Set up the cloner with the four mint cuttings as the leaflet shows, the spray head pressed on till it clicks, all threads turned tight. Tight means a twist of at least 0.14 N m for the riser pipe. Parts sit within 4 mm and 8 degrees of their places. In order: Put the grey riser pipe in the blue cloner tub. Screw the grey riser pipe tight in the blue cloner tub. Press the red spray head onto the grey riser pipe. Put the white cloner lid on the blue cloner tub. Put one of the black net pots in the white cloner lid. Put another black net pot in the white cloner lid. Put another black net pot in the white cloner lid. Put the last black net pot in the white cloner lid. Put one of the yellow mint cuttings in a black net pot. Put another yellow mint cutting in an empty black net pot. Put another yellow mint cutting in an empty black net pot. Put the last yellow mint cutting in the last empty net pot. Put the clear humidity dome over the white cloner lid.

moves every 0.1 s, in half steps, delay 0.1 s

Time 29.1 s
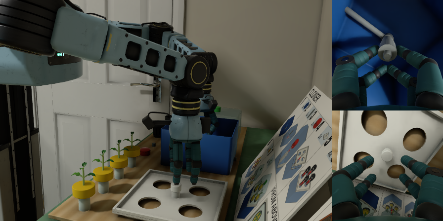C512 R515569403500600500491500600043t519470631i519529631m481529631r481471631e453493364 L531569474500600500402500479022t518519630i519480631m481493627r481505627e497495539

L522502497500660500500t500486495i500523491m500508496r500492496
L520502491500650500500i500522491m500507496r500493496
L512502492500610500500t500487496m500507497
Li500521492m500506497
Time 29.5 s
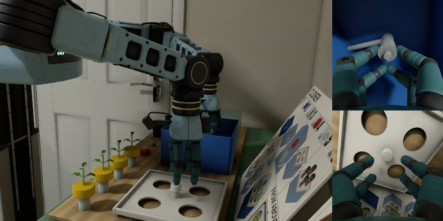C512 R515569403500600500491500600043t519470631i519529631m481529631r481471631e453492364 L535569473500600500420500560022t518519630i519480631m481493627r481505627e497495537

hold
L498502501502508499500
hold
hold
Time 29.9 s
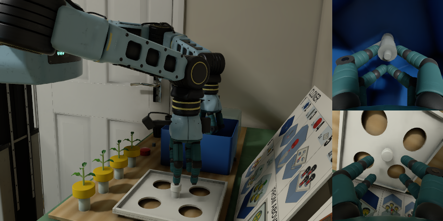C512 R515569403500600500491500600043t519470631i519529631m481529631r481471631e453492364 L536569472500600500432500574023t518519631i519480631m481493627r481504627e497495536

Lr500494497
L498500501t500493498i500511497m500503499r500497499
L498496501t500499500i500499500m500499500r500499500
L495494504500476500500t500502500i500498500m500498500r500502500
L488494508500434500500t500504500i500496500m500496500r500504500
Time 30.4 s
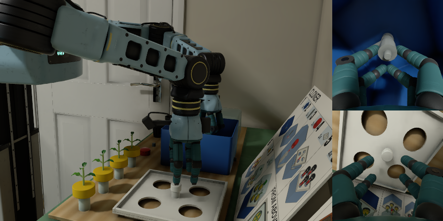C512 R515569403500600500491500600043t519470631i519529631m481529631r481471631e453492364 L536569472500600500432500574025t518520631i519479631m481491628r481505627e497495536

L483494512500394500500t500508500i500492500m500488502r500515502
L479496512500372500500t500508500m500486503r500517503
L475498508500362500500t500504500i500497500m500487503r500516503
L476498504500360500500m500491502r500510502
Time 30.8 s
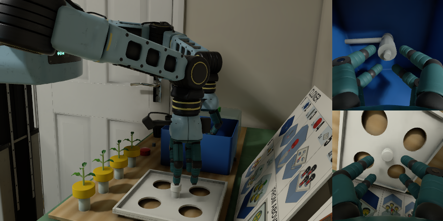C512 R515569403500600500491500600043t519470631i519529631m481529631r481471631e453492364 L534569473500600500407500536038t518527631i519473631m481483629r481516629e497494538

L477498500500360500500t500499500r500506501
L477498495500360500500
L478500491500358500500m500498500r500502500e501496496
L481500488500358500500e502494487
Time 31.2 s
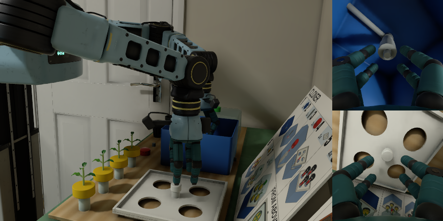C512 R515569403500600500491500600043t519470631i519529631m481529631r481471631e453492364 L530568473500600500412500452039t518528631i519473631m481474631r481526631e497494540

L484500484500358500500
L487498481500360500500
L491498480500360500500
L495498479500358500500
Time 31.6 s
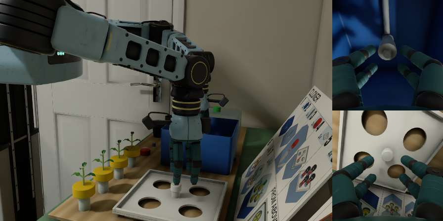C512 R515569403500600500491500600043t519470631i519529631m481529631r481471631e453492364 L528568471500600500463500407039t518527631i519473631m481473631r481526631e497493538

L498498482500382500500
L499500490500424500500
hold
hold
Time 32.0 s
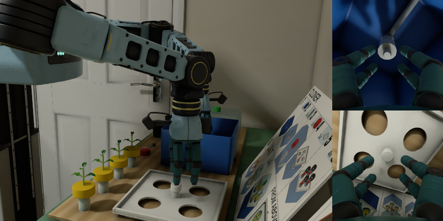C512 R515569403500600500491500600043t519470631i519529631m481529631r481471631e453492364 L528568467499600500531500405039t518527631i519473631m481473631r481527631e497493535

hold
hold
Lt500494500i500506500m500505500r500495500
L498502501499500498500t500497500i500504499m500503500r500497500
Lt500489497i500518495m500517495r500483495
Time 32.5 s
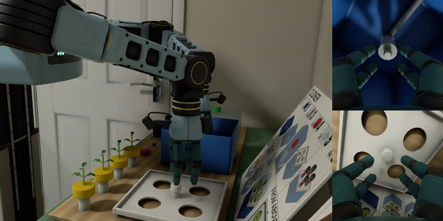C512 R515569403500600500491500600043t519470631i519529631m481529631r481471631e453492364 L528569467500600500533500406037t518526631i519474631m481474631r481526631e497494535

Lt500495500i500505500m500504500r500496500
Li500498501m500503501r500497501
Lt500501501i500499501m500498502r500502502
L497502503t500490497i500518494m500514495r500486495
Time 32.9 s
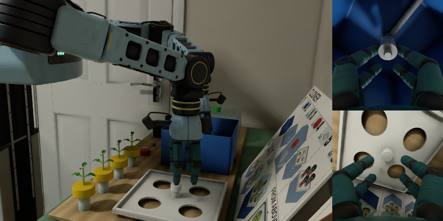C512 R515569403500600500491500600043t519470631i519529631m481529631r481471631e453492364 L528569467500600500534500406026t518521631i519479631m481482630r481518630e497494535

L498504505500506500500t500480491i500533484m500530485r500471485
L497504510500542500500t500474486i500539476m500536477r500465477
L497504516500584500500t500476487i500537478m500524484r500476484
L497504522500616500500t500475489i500537479m500522486r500478487
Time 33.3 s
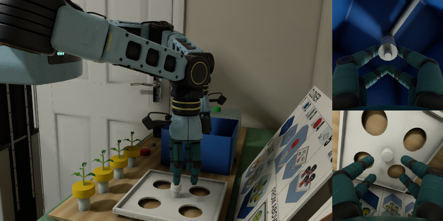C512 R515569403500600500491500600043t519470631i519529631m481529631r481471631e453492364 L528569468500600500523500403021t518519630i519482630m481495626r481505625e497494535

L502504523500632500500
L506506523500636500500t500475489i500538478m500523486r500477486
L510506522501638502500
L513508519501638502500t500476489i500536479m500522486r500479486
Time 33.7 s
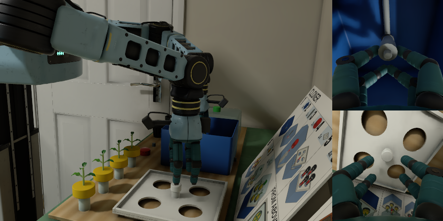C512 R515569403500600500491500600043t519470631i519529631m481529631r481471631e453492364 L528569471501600500463500407021t518519630i519482630m481495626r481505626e497494538

L516508516501640502500t500477490i500535481m500520487r500480487
L517510513500640500500t500478491i500534482m500519488r500481488
L520510508500640500500t500479492i500533483m500518489r500482489
L520508504501640502500i500532484r500483490
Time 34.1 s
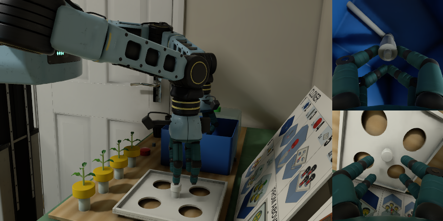C512 R515569403500600500491500600043t519470631i519529631m481529631r481471631e453492364 L531570473501600500405501468021t518519630i519481630m481495627r481505626e496495539

L519508500501632502500t500480492m500517490
L512508498503598501500i500531484
hold
L500508500502526499500i500531485m500516490r500484490
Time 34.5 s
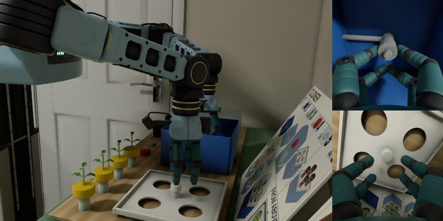C512 R515569403500600500491500600043t519470631i519529631m481529631r481471631e453492364 L534570473500600499405500531021t520519630i519482630m481495627r481505626e497496538

hold
hold
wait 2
L496506501t500490497i500516495m500508496r500492496
L496502501t501500500i500499500m500501500r500500501
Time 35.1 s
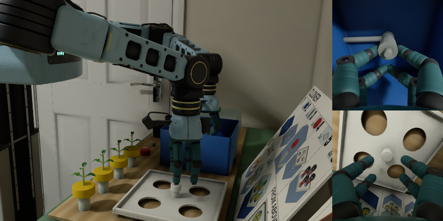C512 R515569403500600500491500600043t519470631i519529631m481529631r481471631e453492364 L534570473500600499407500537022t519519630i519482630m481494627r481505627e497496538

L496488501t500502500i500498500m500498500r500502500
L494468500t500504500i500496500m500496500r500504500e501478502
L482432502500498500500t499511500i500490500m500484501r500516501
L462400507500492500500t499517501i500483500m500477503r500523503
L425392511500480500500t499511501i500486500m500478503r500522503
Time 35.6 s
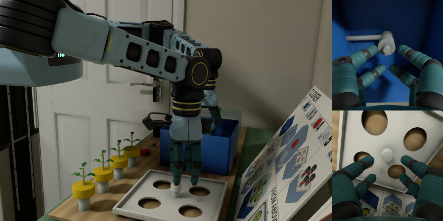C512 R515569403500600500492500600043t519470631i519529631m481529631r481471631e453493364 L533564473500600500407500537036t519527630i519475631m481486628r481514628e497493539

L391402516501466502500i500493500m500485502r500516502
L364430522501452502500m500491501r500509501
L348456525501444502500
L343492525501440502500
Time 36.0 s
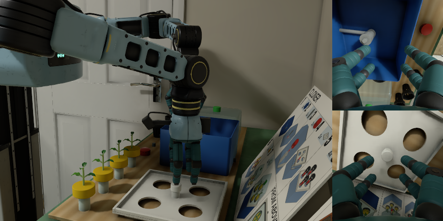C512 R515569403500600500491500600043t519470631i519529631m481529631r481471631e452493363 L516550475501600499402501519055t519535631i519465631m481467631r481533631e495484547

L352528524501442504500e493494528
L374572520501450504500e500520513
L401602515501460504500e506540498
L434614510501472502500e508552487
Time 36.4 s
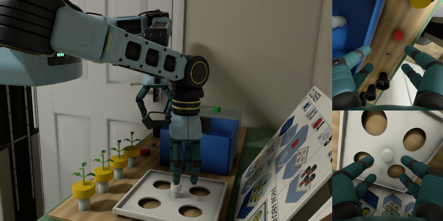C512 R515569403500600500491500600043t519470631i519529631m481529631r481471631e453493364 L494555478501600500401501489055t519535631i519465631m481466631r481534631e493483553

L460608506499484503500e507552485
L478584503
L488560502
L494532502
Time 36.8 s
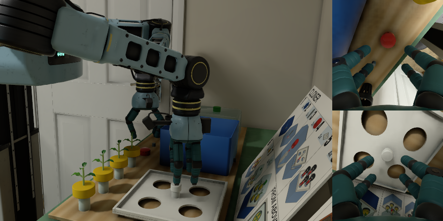C512 R515569403500600500491500600043t519470631i519529631m481529631r481471631e453493364 L488571479500600500402500480055t519535631i519465631m481466631r481534631e495491551

hold
hold
hold
hold
L499514503t500495500i500505500m500505500r500495500
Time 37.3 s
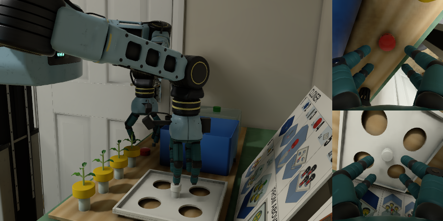C512 R515569403500600500491500600043t519470631i519529631m481529631r481471631e453493364 L488574479500600500402500480055t519535631i519465631m481466631r481534631e495493551

L498530501
L498540501t500495500
L498540501t500495500i500505500m500505500r500495500
L499528503t500495500m500505500r500495500
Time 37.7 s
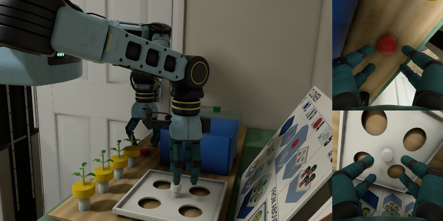C512 R515569403500600500491500600043t519470631i519529631m481529631r481471631e453493364 L488579479499600500402499480045t519530631i519469631m481470631r481530631e495495550

L499518503t500495500i500504500
Lt500495500i500504500m500505500r500496500
L498502501t500495500i500504500m500504500r500496500
Lt500495500i500504500m500505500r500496500
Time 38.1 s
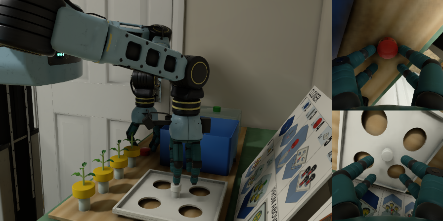C512 R515569403500600500491500600043t519470631i519529631m481529631r481471631e453493364 L488582479500600500402500480036t519525631i519473631m481474631r481526631e495497549

Lt500495500i500504500m500504500r500496500
Lt500501500i500499500m500504500r500496500
Lt500501500m500504500r500496500
Lm500504500r500496500
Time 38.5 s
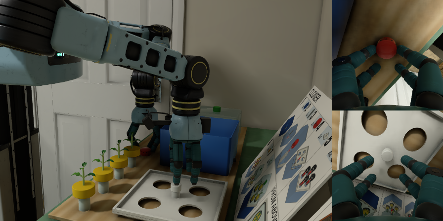C512 R515569403500600500491500600043t519470631i519529631m481529631r481471631e453493364 L488582479500600500402500480031t519521631i519474631m481479631r481521631e495497549

Lm500504500r500496500
Lm500504500r500496500
Lm500504500r500496500
Lm500504500r500501500
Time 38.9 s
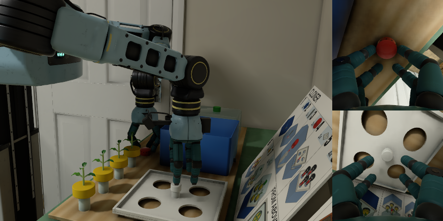C512 R515569403500600500491500600043t519470631i519529631m481529631r481471631e453493364 L488582479500600500402500480033t519523631i519473631m481484631r481516631e495497549

Lm500504500
Lm500504500
Lt500499499i500501500m500500501r500499500
Lt500488496i500517495m500514493r500484494
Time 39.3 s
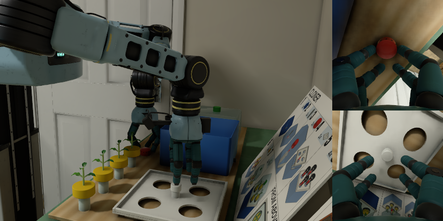C512 R515569403500600500491500600043t519470631i519529631m481529631r481471631e453493364 L488582479500600500402500480033t519523631i519473631m481489631r481517631e495497549

Lt500478491i500532487m500528483r500469484
Lt500472487i500541479m500535474r500463476
L499498503t500474487i500540479m500528479r500471480
L499488503i500541478r500471480
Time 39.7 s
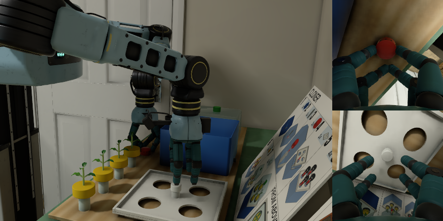C512 R515569403500600500491500600043t519470631i519529631m481529631r481471631e453493364 L488582479500600500402500480027t519519630i519476630m481497627r481506627e495497549

L498472501
L502440499t500475488
L508406499
L525372498
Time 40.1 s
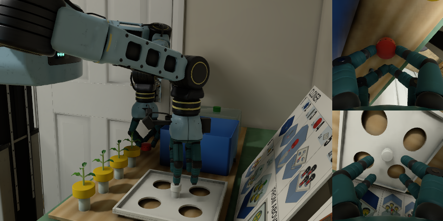C512 R515569403500600500491500600043t519470631i519529631m481529631r481471631e453493364 L488576479500600500402500480027t519518629i519476630m481497627r481506627e495495550

L547354494502498499500
L583366488
L618396480
L648442476e507478464
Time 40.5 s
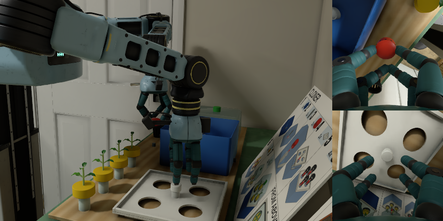C512 R515569403500600500492500600043t519470631i519529631m481529631r481471631e453493364 L497555478500600500402500479027t519518629i519476630m481497627r481506627e494485553

L660480474
L653510477
L629528483
L588536491
